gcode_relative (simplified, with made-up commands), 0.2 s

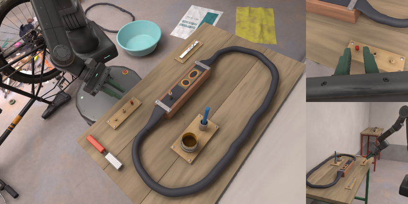R 551 -27 877, 61 46 -64, 60 -80 1, 22. Camera 995 -108 1462, -48 23 -84, 57 82 -11

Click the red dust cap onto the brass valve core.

G4 P0
